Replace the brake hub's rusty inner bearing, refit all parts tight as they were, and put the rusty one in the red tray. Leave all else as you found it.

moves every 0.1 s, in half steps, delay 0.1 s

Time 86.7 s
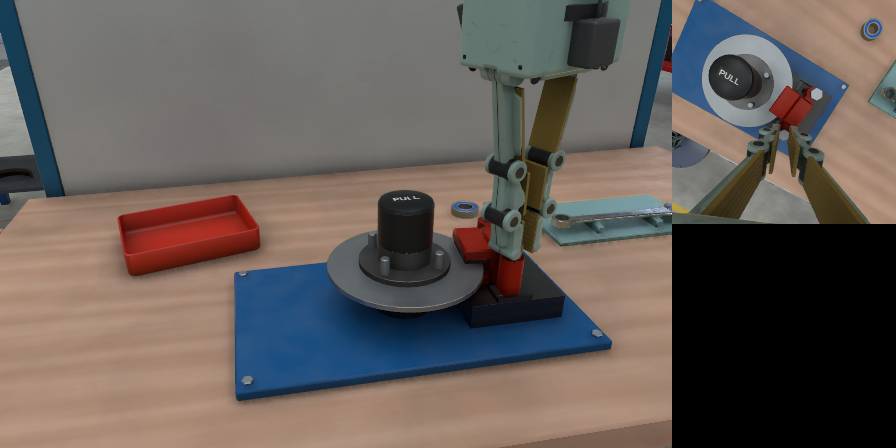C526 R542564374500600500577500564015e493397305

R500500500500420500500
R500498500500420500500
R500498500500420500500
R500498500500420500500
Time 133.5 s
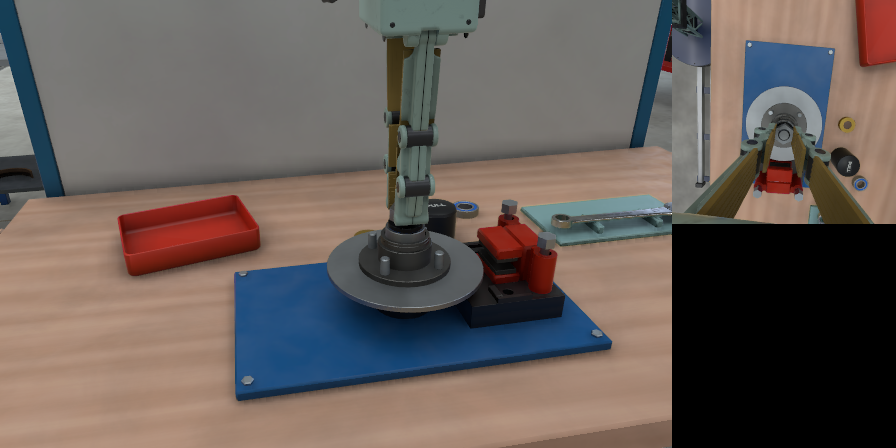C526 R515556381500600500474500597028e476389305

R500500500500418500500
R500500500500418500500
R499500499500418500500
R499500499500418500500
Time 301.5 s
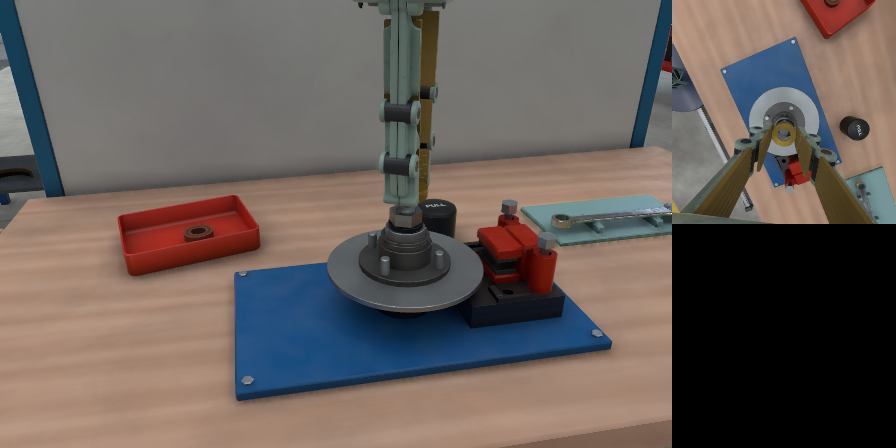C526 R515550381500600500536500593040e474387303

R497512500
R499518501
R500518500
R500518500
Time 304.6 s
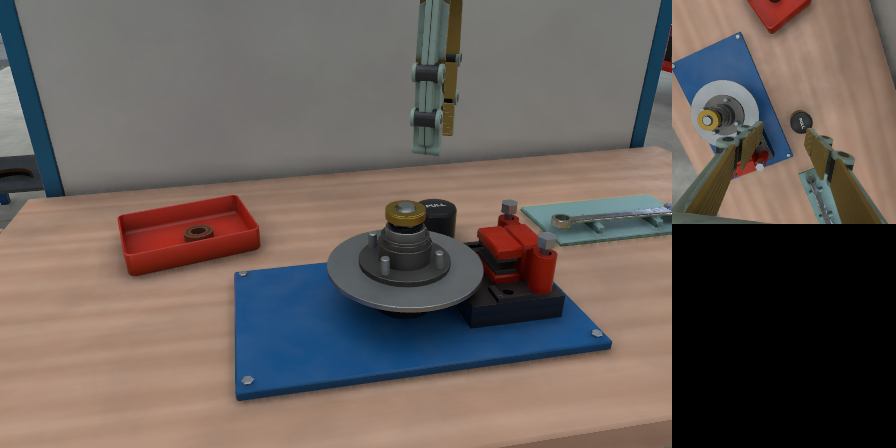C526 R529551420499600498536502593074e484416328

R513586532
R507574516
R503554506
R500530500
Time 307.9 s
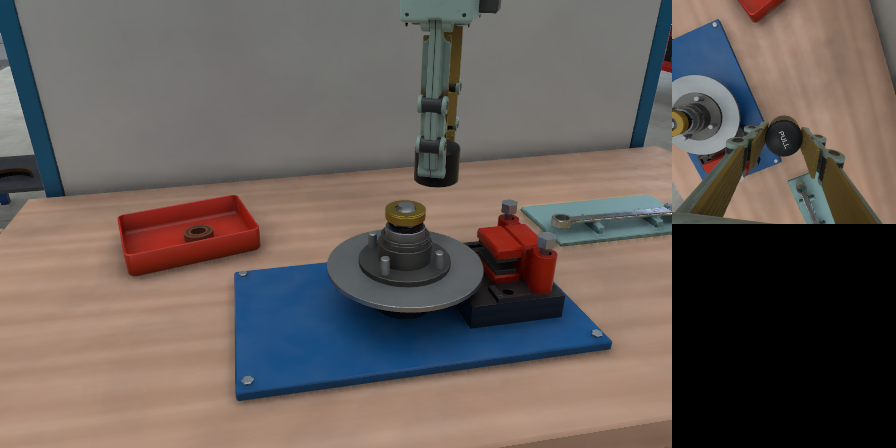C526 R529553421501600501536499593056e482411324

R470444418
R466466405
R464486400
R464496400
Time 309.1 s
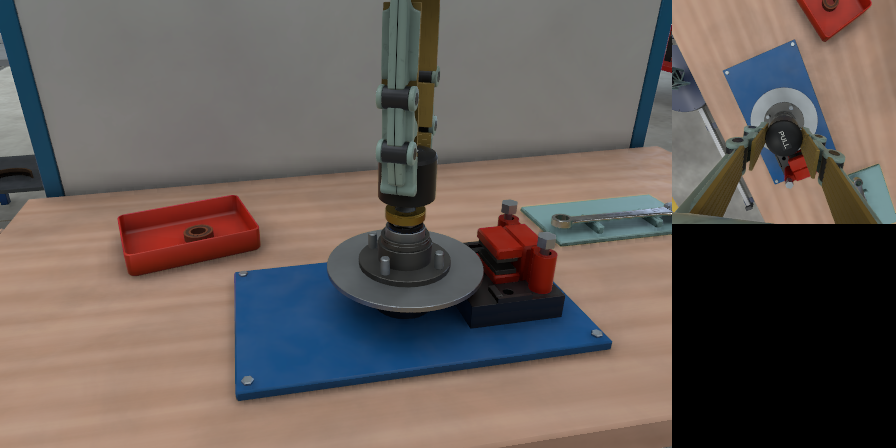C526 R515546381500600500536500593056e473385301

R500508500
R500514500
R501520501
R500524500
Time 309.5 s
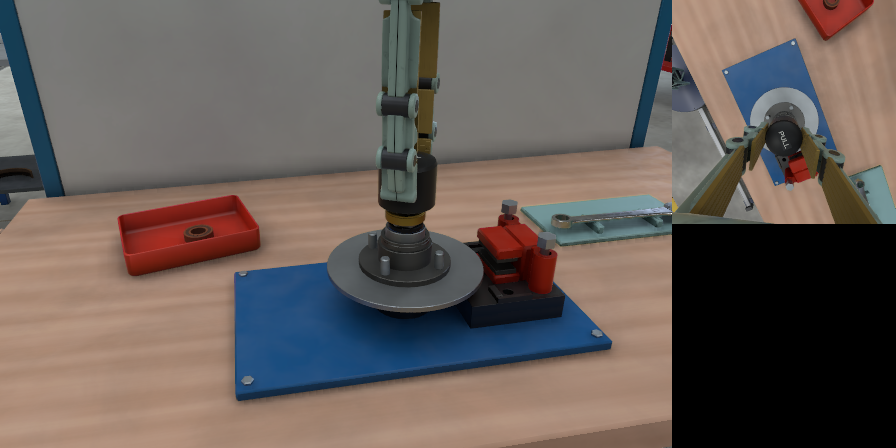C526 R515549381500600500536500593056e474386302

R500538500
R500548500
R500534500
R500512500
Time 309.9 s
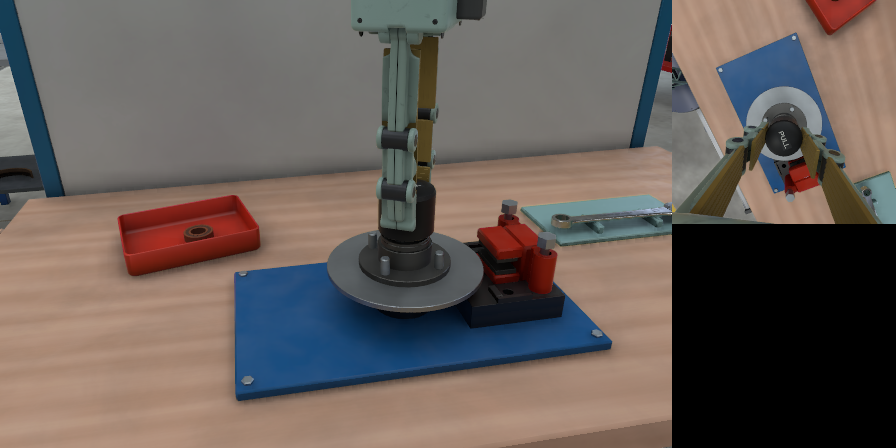C526 R515557381500600499536501593056e476390306

R500498500
R500504500
R500506500
R500504500
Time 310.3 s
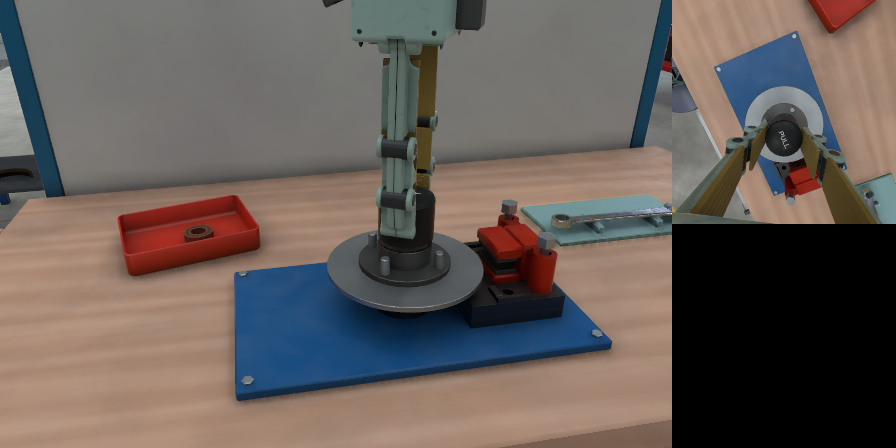C526 R515557381500600500536500593056e476390306

hold
hold
hold
R500504500
R500508500
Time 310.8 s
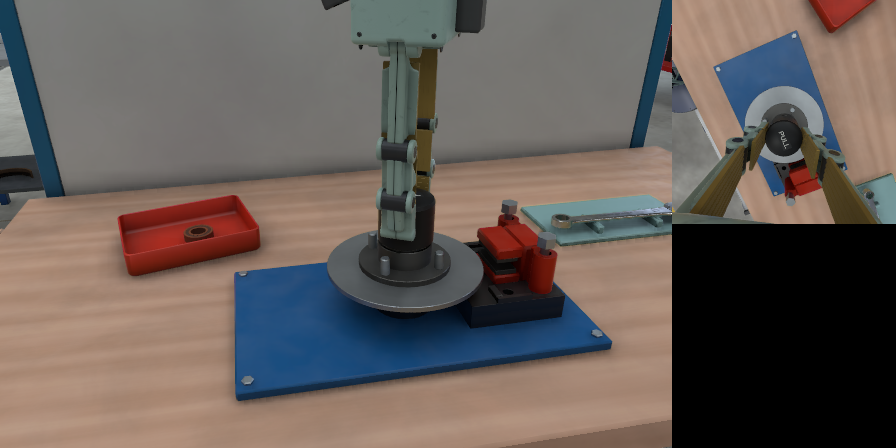C526 R515558381500600500536500593056e476391306

R500512500
R500514500
R500518500
R500520500
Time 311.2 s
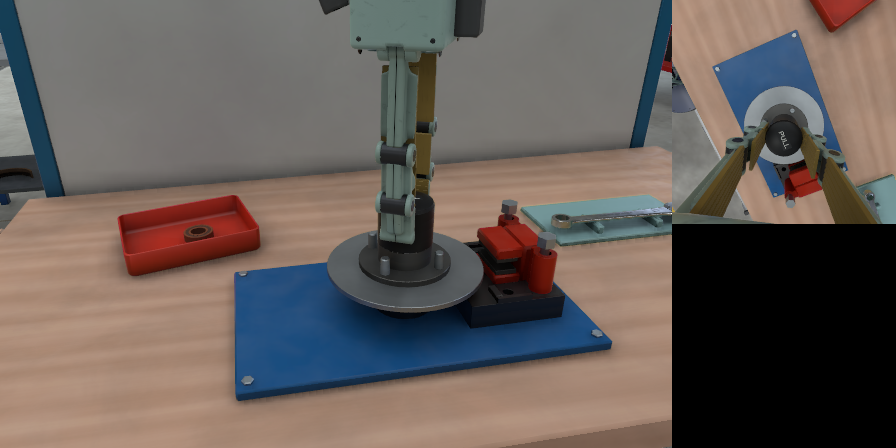C526 R515559381500600500536500593056e477391307

hold
hold
R500514500
R500508500
R500502500
R500498500
R500496500
hold
hold
R500500500
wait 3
R500500500500500500518
hold
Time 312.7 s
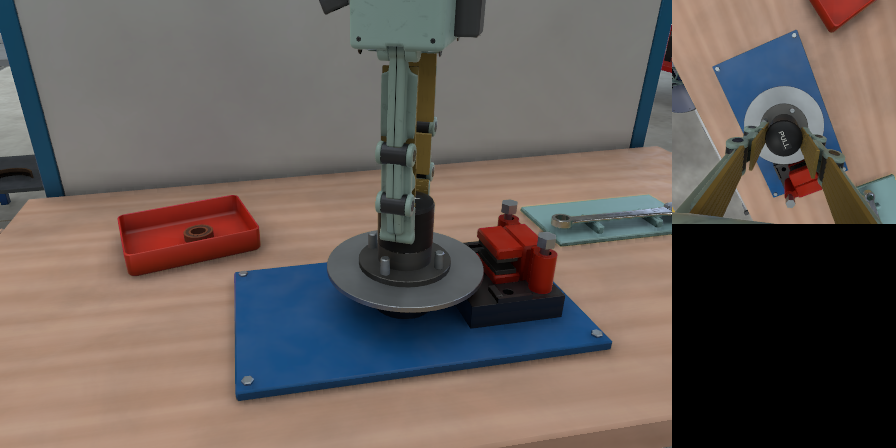C526 R515559381500600500536500593058e476391307

hold
hold
R500494500
R500480500
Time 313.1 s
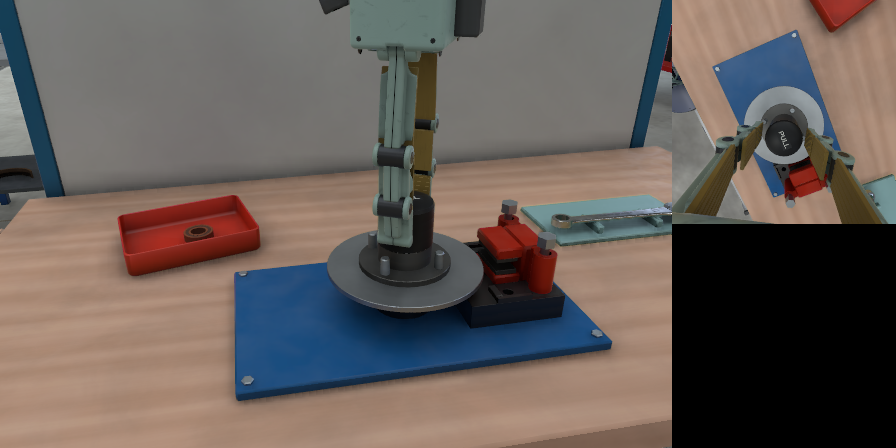C526 R515558381500600500536500593075e476391307

R500462500
R500448500
R513448502500496500540
R542466507500486500540
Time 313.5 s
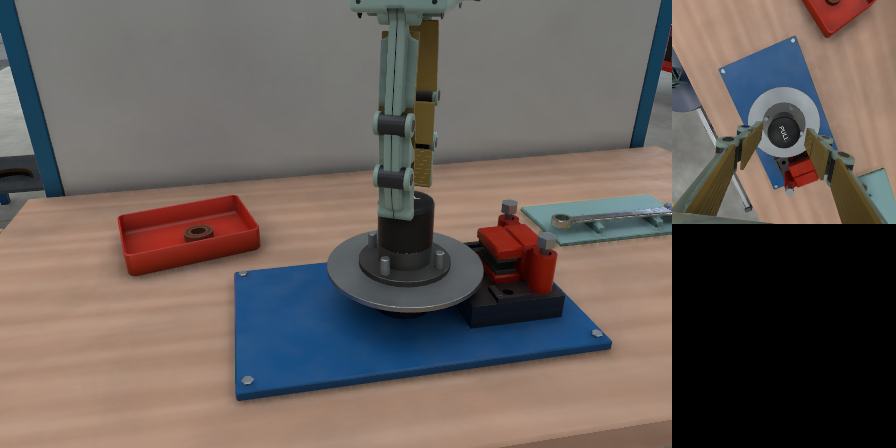C526 R516549381501600500535500594077e474386302

R573486511499476501540
R593498514499472501540
R599504515501472501527
R599510515501472499500
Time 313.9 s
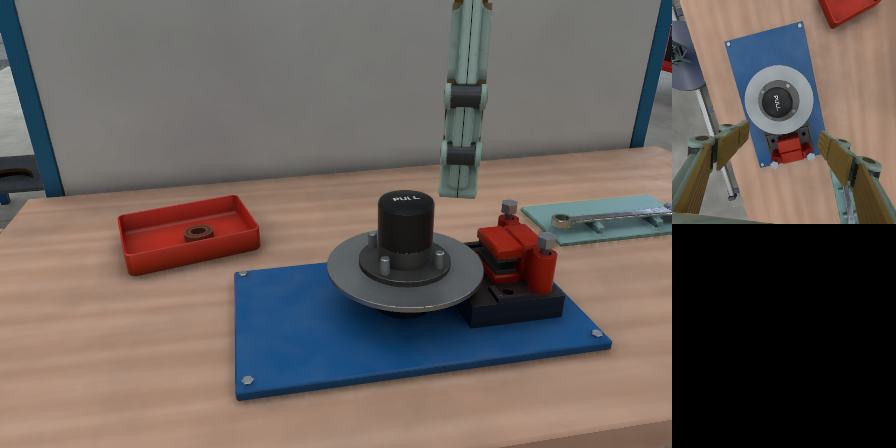C526 R533547384499600500516500599131e484392304

R589524513501472499500
R569546512500472497500
R545558507502472496500
R521550505502472496500
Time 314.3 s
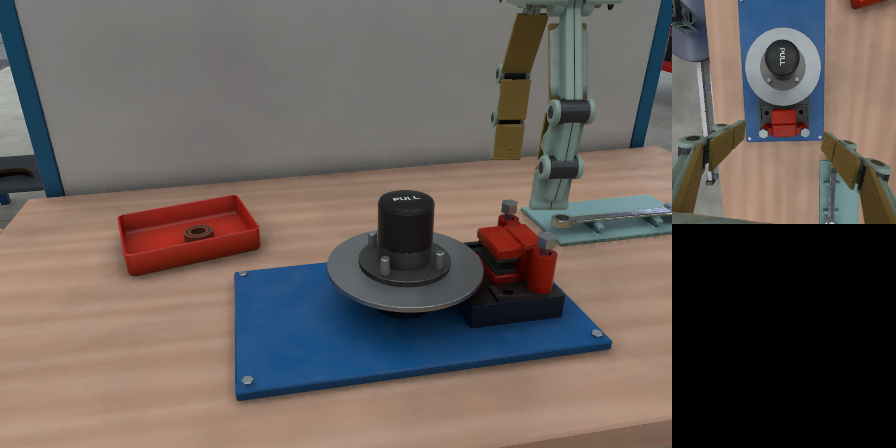C526 R548555387498600499495501600130e495402308

R506530500502478496500
R500514500503488497500
hold
hold
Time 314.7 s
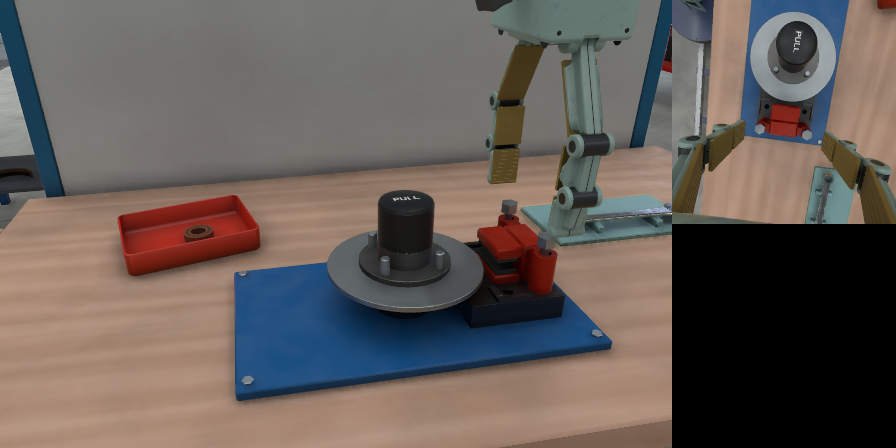C526 R549559387499600500484500599130e496403309

hold
R499520499
R499540499499500499500
R499554499
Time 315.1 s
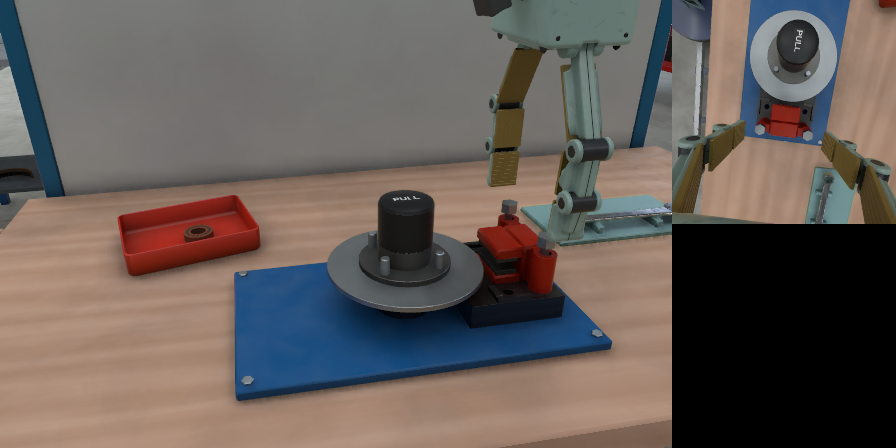C526 R549563386500600500484500599130e496405311

R499550501
R500540500
R500530500
R500512500
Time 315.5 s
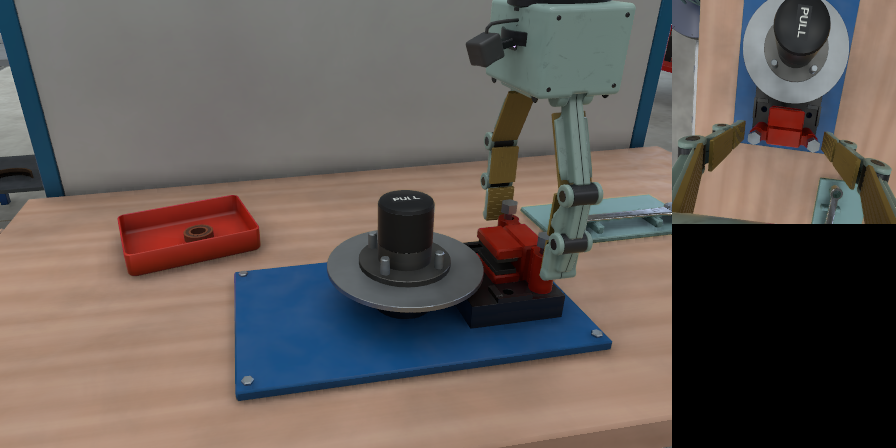C526 R549572386500600499484501599130e498409314

hold
hold
R499500499500500500473
hold
R500500500
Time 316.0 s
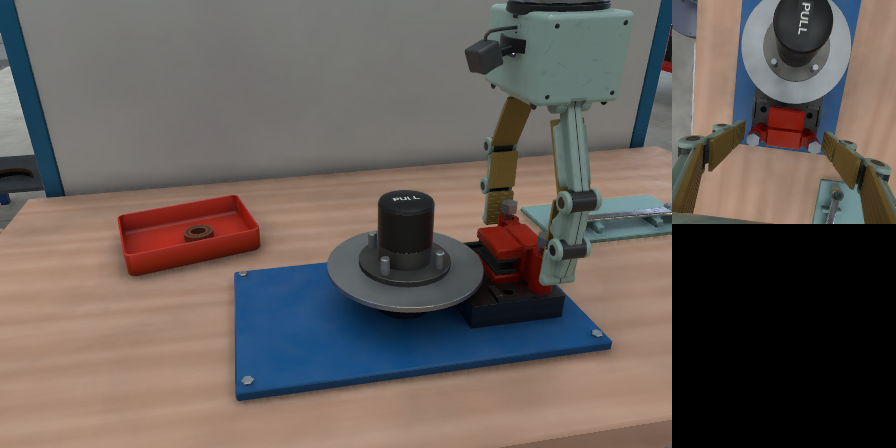C526 R549572386500600500484500599126e498409314

hold
hold
hold
R500500500500500500493
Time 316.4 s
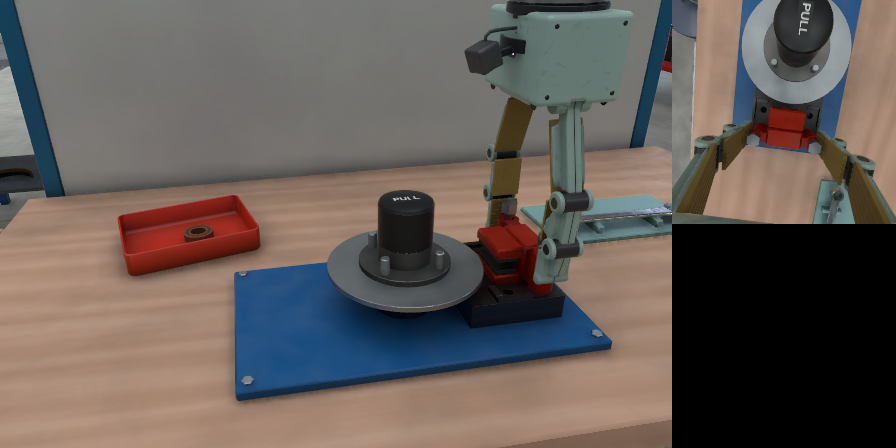C526 R549572386500600500484500599108e498409314

R497500500500500500504
R492500500
R485500498
R477500496
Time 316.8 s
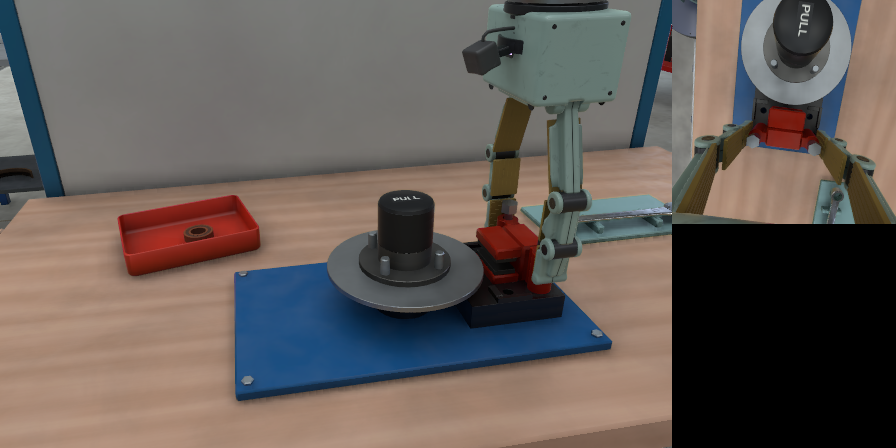C526 R548572386501600500484500599108e498409314

R475500496
R475500496500500503500
R477500496
R479498495
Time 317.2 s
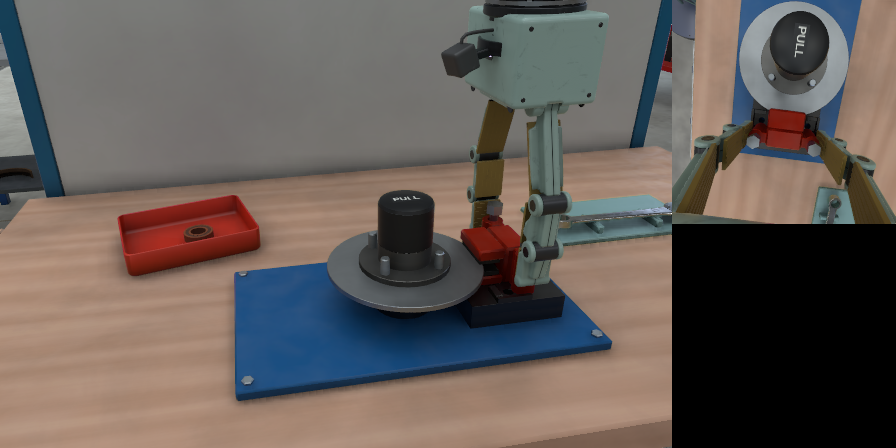C526 R543572385501600500484500599108e495407314

R483498497
R489498497
hold
R499498501
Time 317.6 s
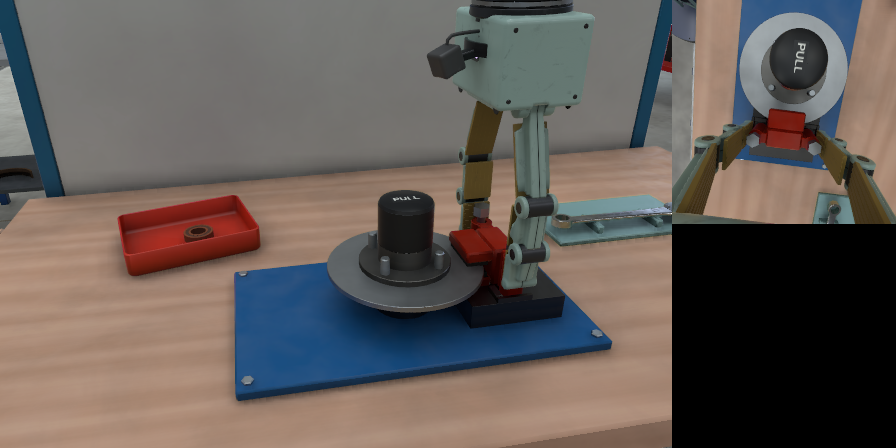C526 R540572385501600500484500599108e493406314

hold
hold
hold
hold
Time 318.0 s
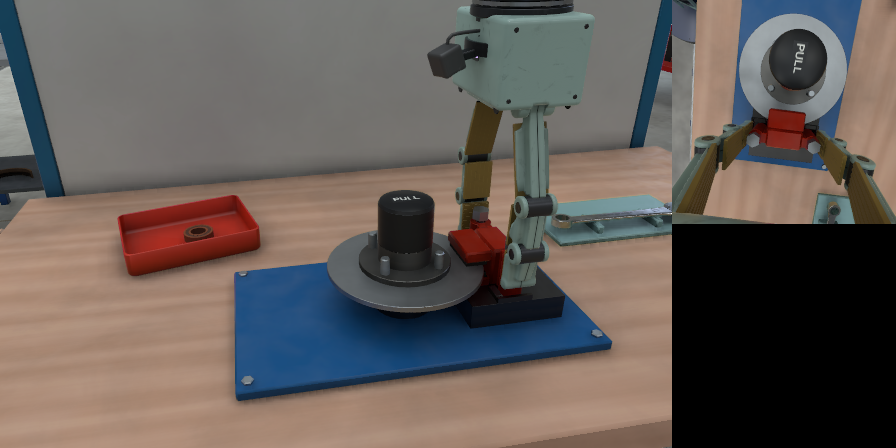C526 R540572385500600500484500599108e494406314

R500498500500500500518
hold
hold
hold
hold
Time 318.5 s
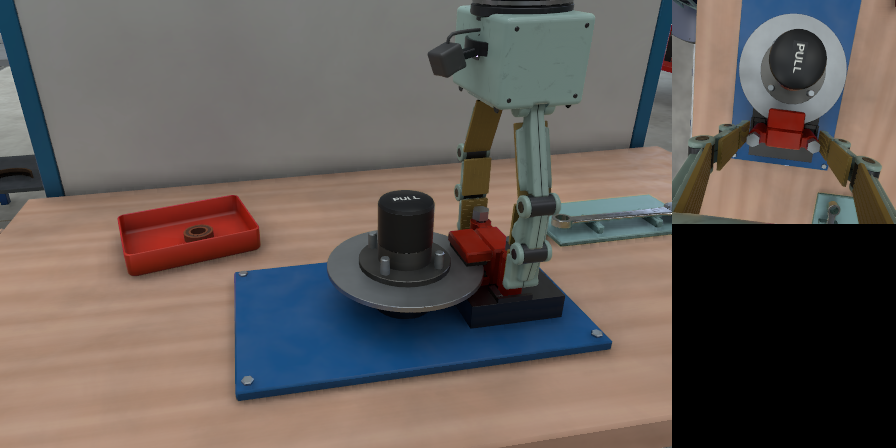C526 R540572385500600500484500599126e494406314

hold
R500492500
R500476500
R500452500
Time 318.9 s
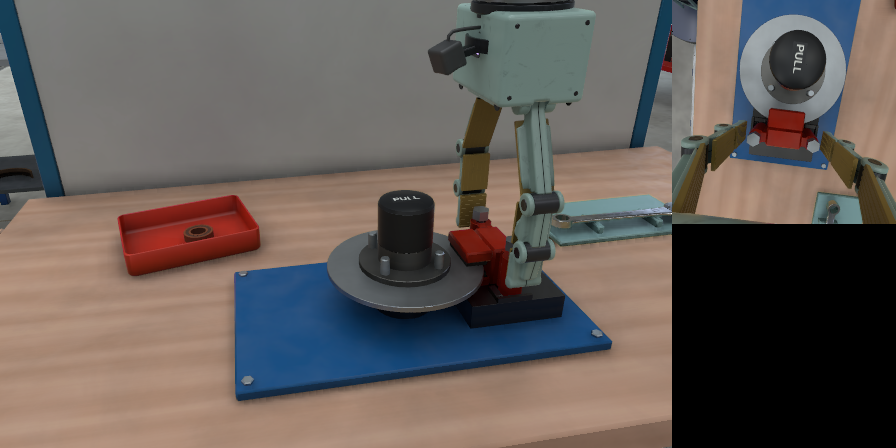C526 R540570385500600500484500599126e493405313

R500432500
R500430500500482500460
R500444500499450501460
R500456497499428501460
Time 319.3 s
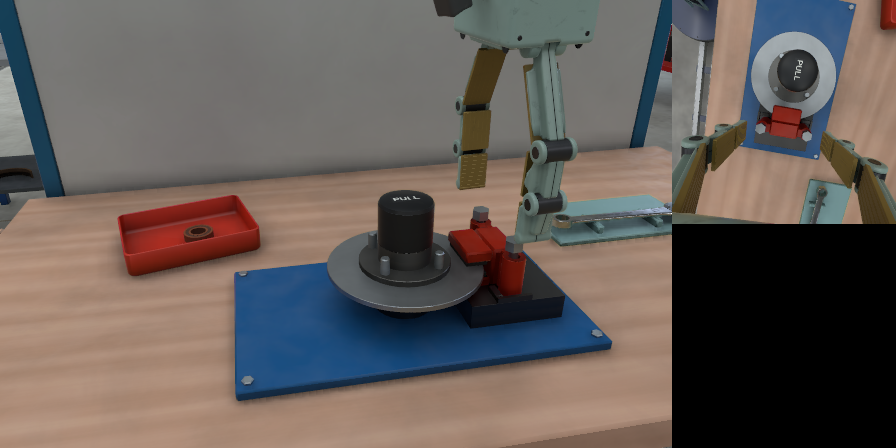C526 R540556385500600501468500595115e490398307

R502458493499420501460
R504464480500422500460
R507482466500424500460
R508502459500424500462
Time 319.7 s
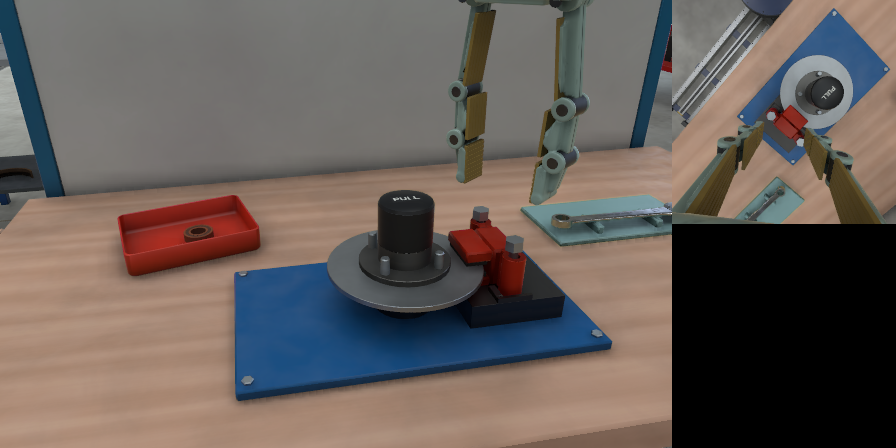C526 R541550381500600501421500561057e488393303

R507510463499422501500
R504518472497420500500
R502526485499420499500
R500530492500422500500
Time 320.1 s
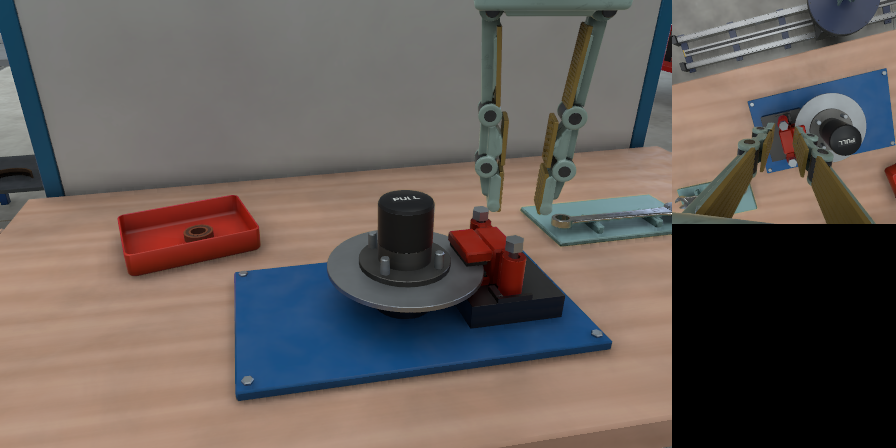C526 R542553375500600501400500506034e490392301

R501526499500422500500
R501520499499420499500
R500512500499420499500
R500506500500436500500
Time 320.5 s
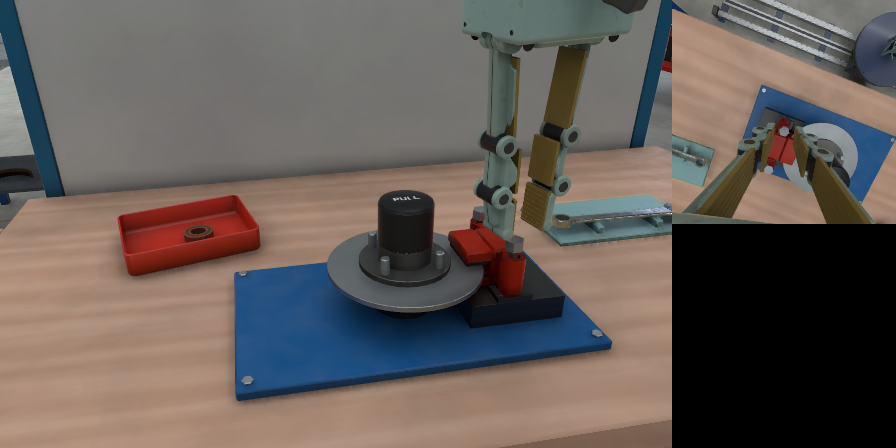C526 R542558374500600500414500449034e491395302

R500504500500468500500
R499502499500492500500
R500500500
hold
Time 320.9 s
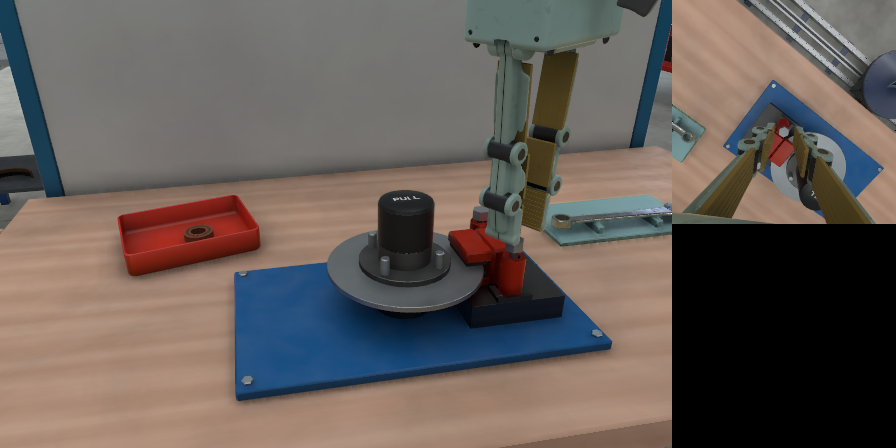C526 R542558375500600500423500437034e491395303

hold
R500506500500500500500
R500510500500498500500
R500518500500496500500
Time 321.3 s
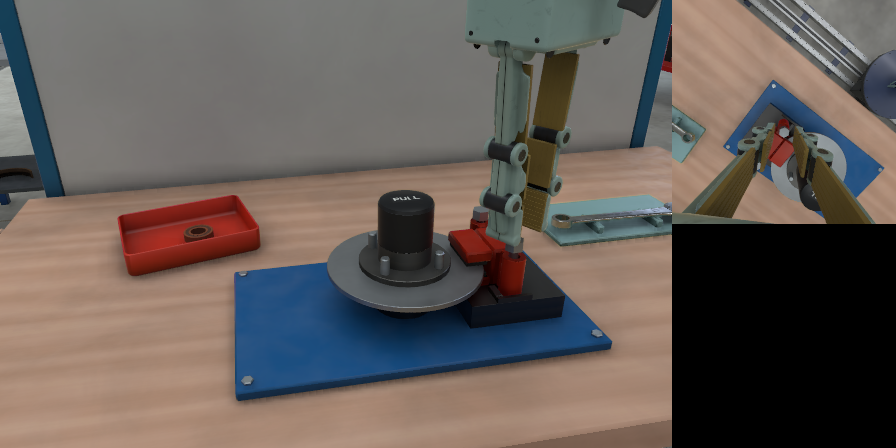C526 R542559375500600500423500436034e492395303

R499520499500496500500
R499518501
R499512501500498500500
R500506500
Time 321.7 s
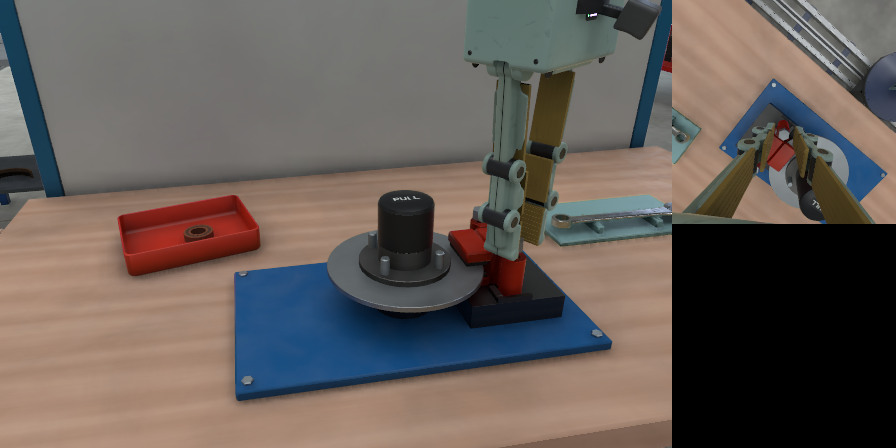C526 R542563375500600500424500435034e493397305

hold
hold
R500500500500500500466
hold
hold
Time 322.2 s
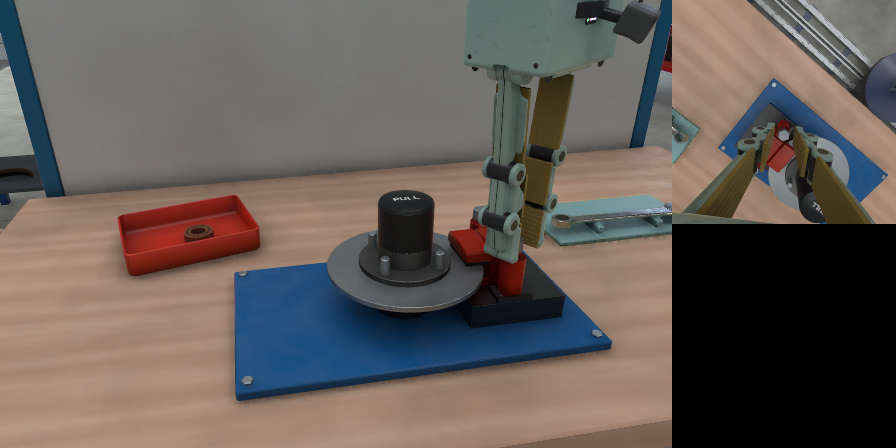C526 R542563375500600500425500434029e493397305

hold
hold
hold
hold
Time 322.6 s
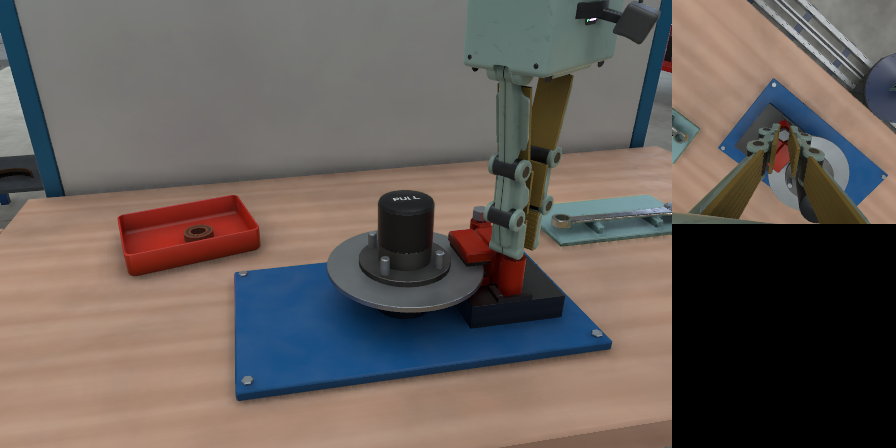C526 R542563375500600500425500434015e493397305

hold
hold
R500502500
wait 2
R500502500500534500500
R500502500500568500500
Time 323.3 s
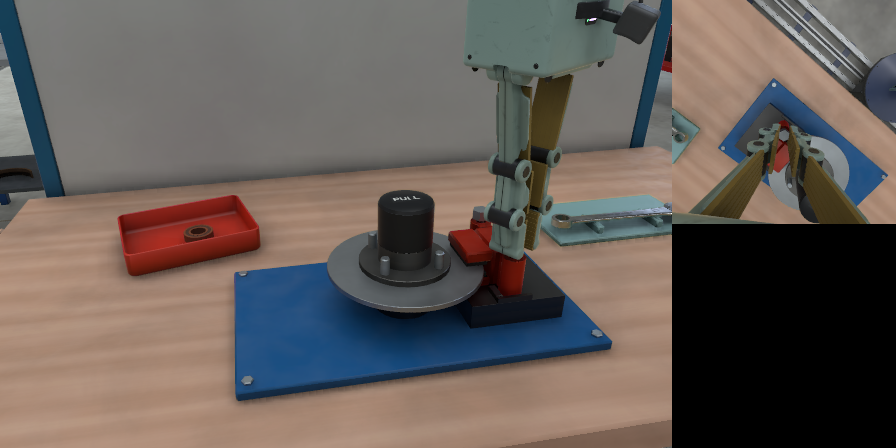C526 R542563375500600500423500436015e493397305

R500502500500582500500
R500502500499582499500
R500502500499582499500
R500502500500580500500
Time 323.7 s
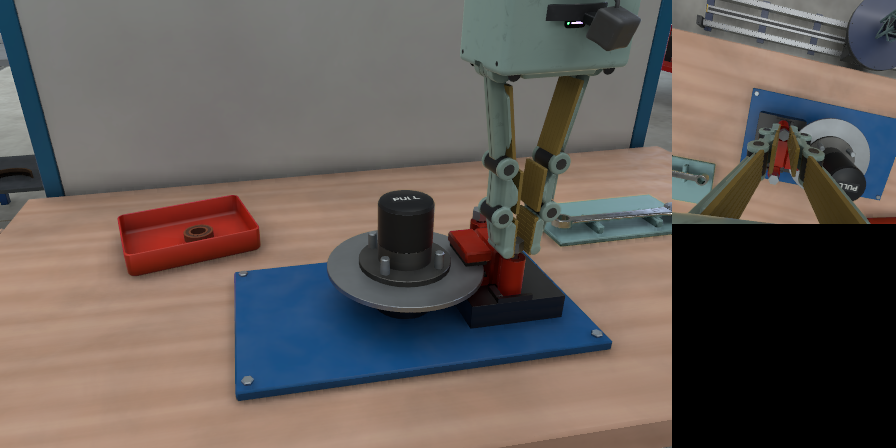C526 R542563375500600500400500492015e493397305

R501502499500580500500
R500500500497582500500
R500500500497582500500
R500502500499582499500
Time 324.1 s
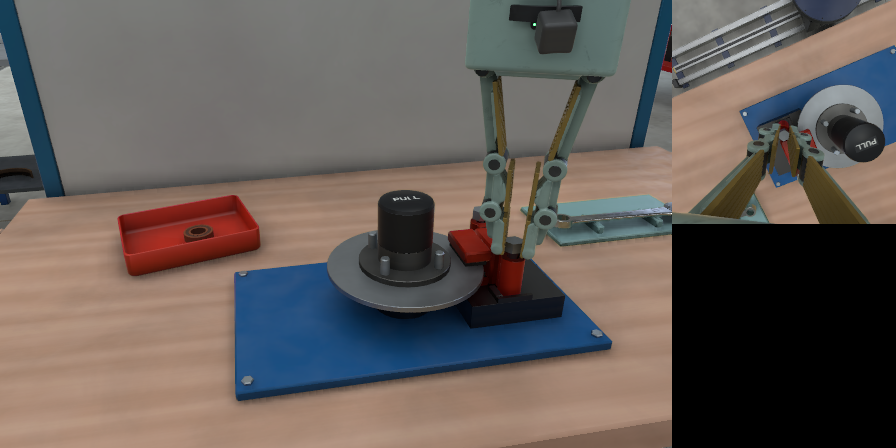C526 R542563375500600500414500551015e493397305

R500502497500582500500
R499502499499582501500
R500500497499580501500
R499500499497580500500
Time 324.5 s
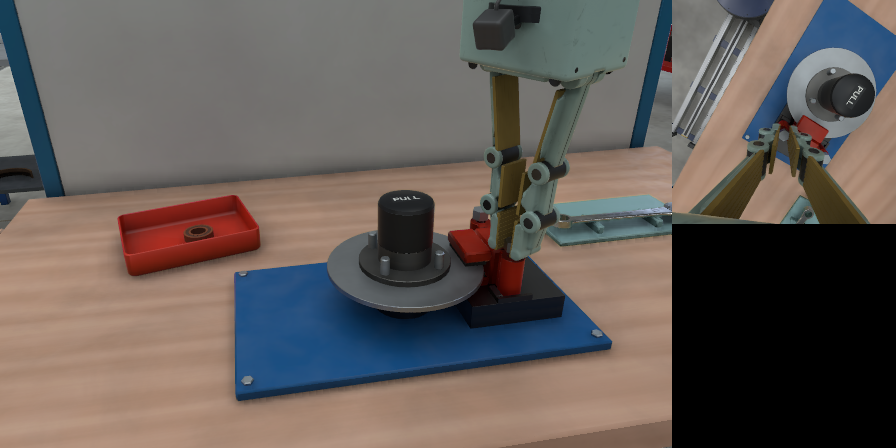C526 R542564375500600501459499591015e493397304

R499502499499582501500
R499502499499582501500
R500500497499582501500
R500502500499582501500
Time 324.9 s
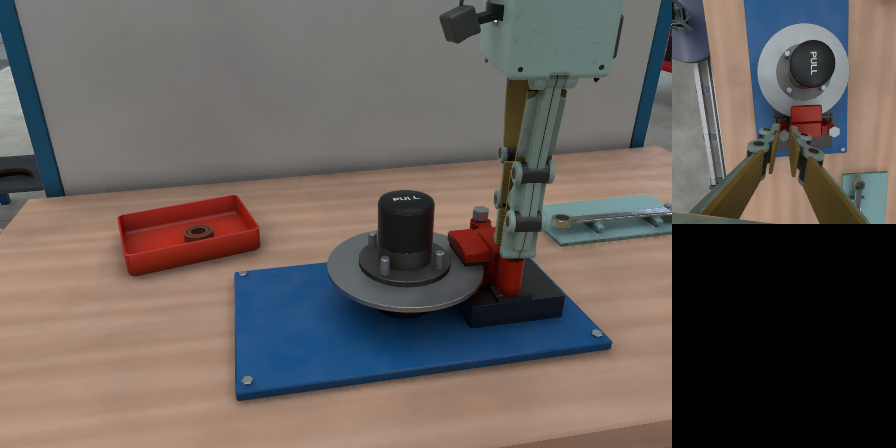C526 R542564375501600501519499598015e493397304

R500502500499582501500
R497502500499580501500
R497502500500580503500
R497502500501582501500
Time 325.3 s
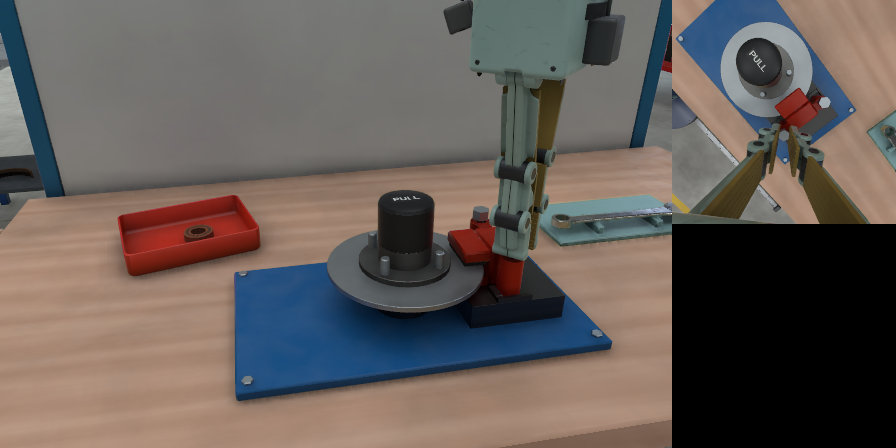C526 R542564375501600499572500569015e493397305

R497502500501582501500
R497502500501582501500
R499500501500582503500
R499500501500582503500
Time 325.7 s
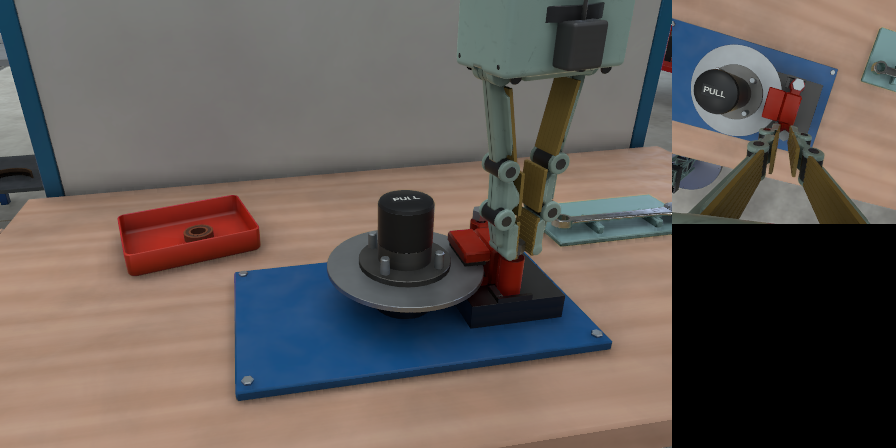C526 R542564374501600500599499515015e493397305

R499500501500580503500
R499502501501562501500
R499502501503530500500
hold
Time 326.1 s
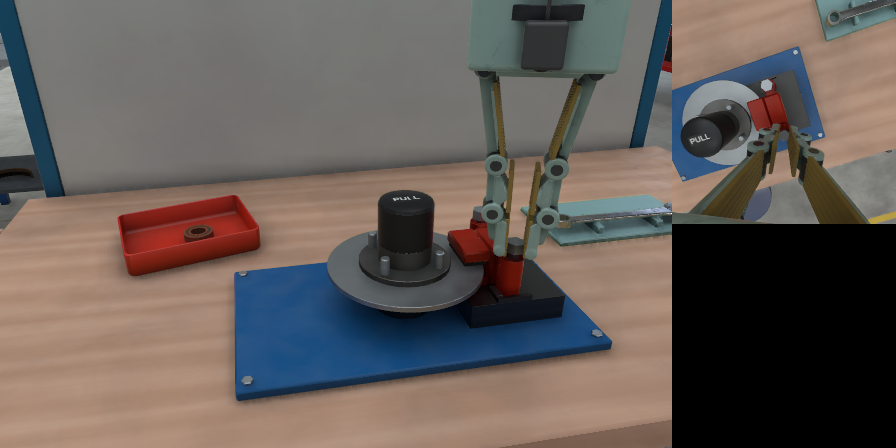C526 R542564374500600499593500465015e493398305

R500500500501500501500
hold
hold
R500498500500500500513
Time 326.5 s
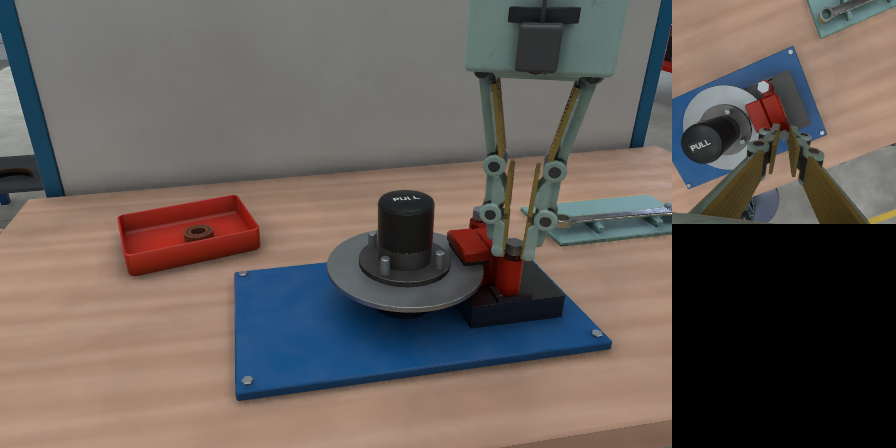C526 R542564374500600500593500464015e493398305

hold
hold
hold
hold
